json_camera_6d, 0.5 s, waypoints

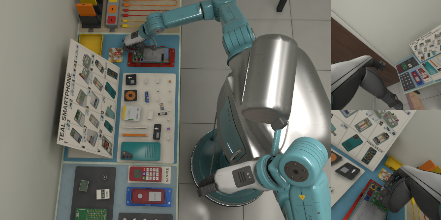R -138 -261 1602, 3 43 90, -99 -9 7, 0, tips 18 36 106, 19 56 108, 7 43 65. L 140 161 798, 4 31 95, 97 -24 4, 96, tips 15 12 123, 21 -106 124, 4 -106 125. Base. Camera 2296, -4 -32 -95
{"right": {"position": [-0.138, -0.261, 1.602], "rotation": [-0.113, 0.899, -0.424, -0.993, -0.089, 0.074], "gripper": 0.000, "thumb": [0.018, 0.036, 0.106], "index": [0.019, 0.056, 0.108], "middle": [0.007, 0.043, 0.065]}, "left": {"position": [0.140, 0.161, 0.798], "rotation": [-0.239, -0.919, 0.313, 0.970, -0.238, 0.041], "gripper": 0.096, "thumb": [0.015, 0.012, 0.123], "index": [0.021, -0.106, 0.124], "middle": [0.004, -0.106, 0.125]}, "base": [0.000, 0.000, 0.000]}

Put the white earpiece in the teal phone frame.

{"right": {"position": [-0.142, -0.264, 1.612], "rotation": [-0.106, 0.900, -0.423, -0.994, -0.083, 0.072], "gripper": 0.000, "thumb": [0.018, 0.039, 0.104], "index": [0.019, 0.053, 0.106], "middle": [0.007, 0.044, 0.065]}, "left": {"position": [0.140, 0.161, 0.798], "rotation": [-0.239, -0.919, 0.313, 0.970, -0.239, 0.041], "gripper": 0.096, "thumb": [0.015, 0.012, 0.123], "index": [0.021, -0.106, 0.124], "middle": [0.004, -0.106, 0.125]}, "base": [0.000, 0.000, 0.000]}
